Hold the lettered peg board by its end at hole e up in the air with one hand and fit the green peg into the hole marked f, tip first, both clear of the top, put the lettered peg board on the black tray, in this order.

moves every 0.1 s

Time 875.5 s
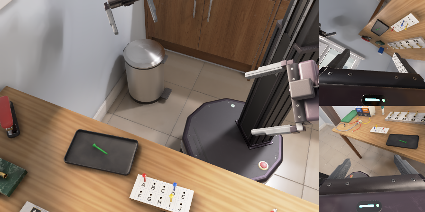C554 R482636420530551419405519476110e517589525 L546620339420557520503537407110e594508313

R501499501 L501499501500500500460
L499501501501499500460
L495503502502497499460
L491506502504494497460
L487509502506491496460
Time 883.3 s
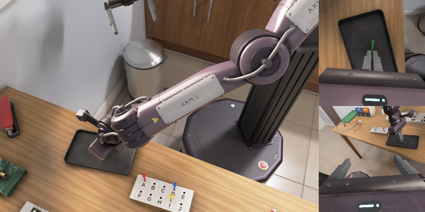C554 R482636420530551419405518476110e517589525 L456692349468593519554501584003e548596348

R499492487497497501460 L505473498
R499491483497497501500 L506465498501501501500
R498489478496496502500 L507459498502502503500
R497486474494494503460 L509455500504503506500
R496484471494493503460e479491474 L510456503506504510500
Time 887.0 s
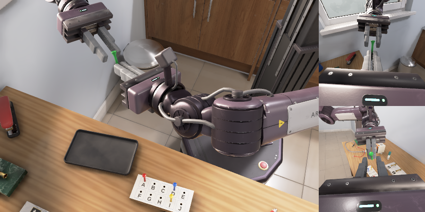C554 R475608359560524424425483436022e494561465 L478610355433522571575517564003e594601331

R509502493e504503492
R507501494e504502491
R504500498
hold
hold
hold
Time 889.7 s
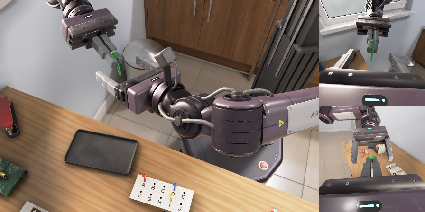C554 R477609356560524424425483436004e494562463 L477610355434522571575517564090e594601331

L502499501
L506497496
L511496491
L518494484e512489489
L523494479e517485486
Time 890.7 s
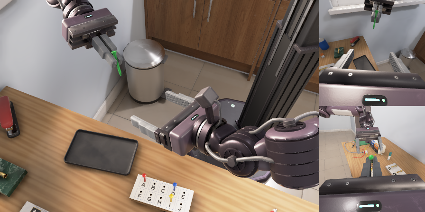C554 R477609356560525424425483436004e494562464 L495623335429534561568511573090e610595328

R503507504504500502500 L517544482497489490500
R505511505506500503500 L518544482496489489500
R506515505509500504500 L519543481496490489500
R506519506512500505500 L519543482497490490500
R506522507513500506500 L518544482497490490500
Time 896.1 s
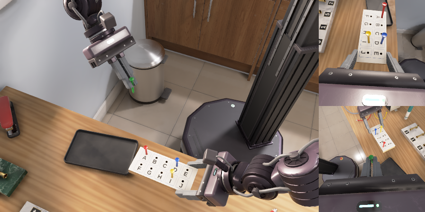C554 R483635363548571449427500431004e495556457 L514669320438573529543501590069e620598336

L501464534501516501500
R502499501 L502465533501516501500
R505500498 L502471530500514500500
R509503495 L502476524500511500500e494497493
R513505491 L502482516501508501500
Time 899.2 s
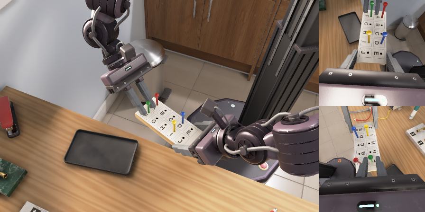C554 R493647353548571449428500431019e503563447 L515651337448572546567500575069e620593330

R502498502
R500495504
R497491507
R492486512
R489481516
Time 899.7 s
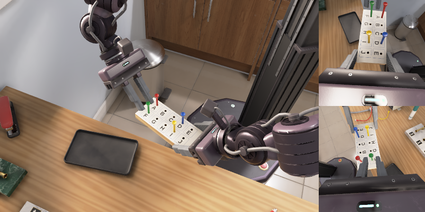C554 R491643355548571449428500431019e500561450 L515651336448572546566500575069e620593330

R486475521
R485471526e486486521
R490472531 L497501502500499500500
R498476537 L492504503500497500500
R502480536 L484509505500495501500
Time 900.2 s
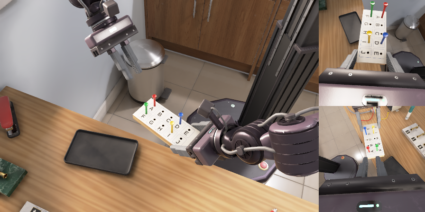C554 R484629370548572449427500431019e491553468 L513652337448572545565500576069e619594331

R503484531 L477514507500492501500
R503488523 L470519508500489501500
R503492516 L464523508500488501500
R502496509 L461524509500487501500
R501498504 L460525509501486500500
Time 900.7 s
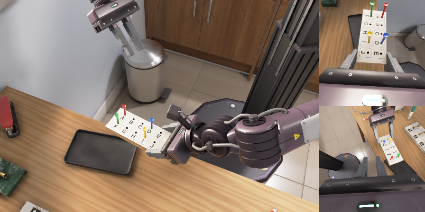C554 R485624381548571449427500431019e488550481 L495664341439572534548500588069e609604338

L461525510500486500500
L461524510500487501500
L466521509500488501500
L472518507500490501500
L479513506500492501500
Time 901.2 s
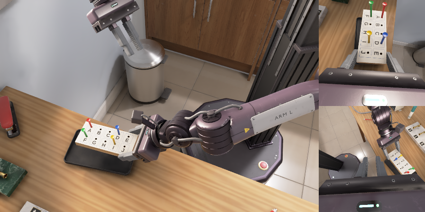C554 R485624381548571449428500431019e488550481 L474678345433572519527499596069e594612348

L486508504500495501500
L493504502500497500500
L498500501
hold
hold
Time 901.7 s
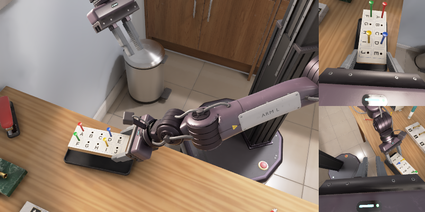C554 R485624381548571449428500431019e488550481 L470680346432572516522499598069e591613350

L501498501499500501500
hold
hold
hold
hold
L501504501
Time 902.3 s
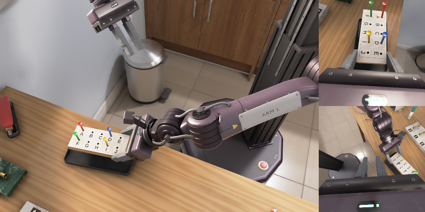C554 R485624381548571449428500431019e488550481 L470680346432572515522500598069e591613351

R501500502 L501509500
L501514500
L501518500
L501516501500499500500
L501512500
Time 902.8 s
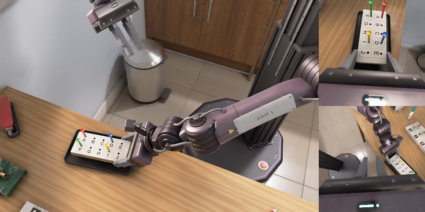C554 R485624381548571449428500431019e488550481 L470689346432572515521500598069e588613352

L502509501500500500500
L501506501
R501499501 L500502501
hold
hold
L501500502500500500510
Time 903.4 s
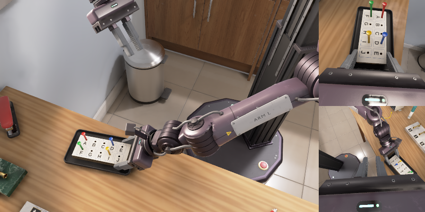C554 R485624381548571449428500431019e488550481 L470692345432572515521500598069e586613352

L501500502500500500509
hold
hold
hold
hold
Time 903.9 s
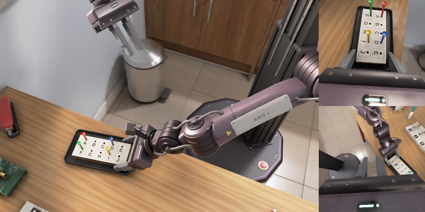C554 R485624381548571449428500431019e488550481 L470693346432572515521500598078e586613352

L501497501
L502491500
L504484499
L508474499
L511467499
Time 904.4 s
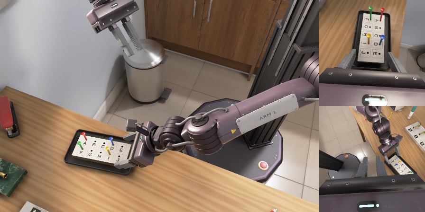C554 R485624381548571449428500431019e488550481 L472686345432572515521500598078e591613351

L512464499
L511467499
L508475499
L505484500
L503492501
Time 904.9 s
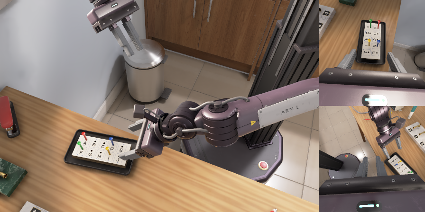C554 R485624381548571449428500431019e488550481 L477671344432572515521500598078e599611348

hold
hold
hold
hold
hold
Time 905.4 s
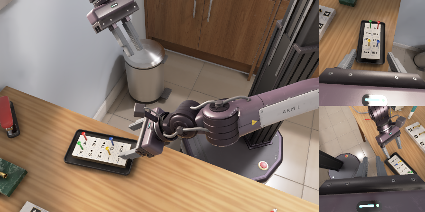C554 R485624381548571449428500431019e488550481 L477670344432572515521500598078e600611348

hold
hold
hold
hold
hold
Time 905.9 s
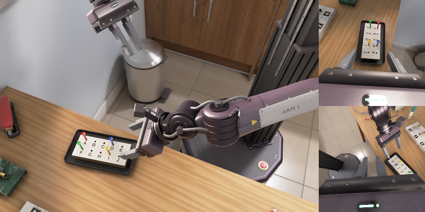C554 R485624381548571449428500431019e488550481 L477670344432572515521500598078e599611348

done
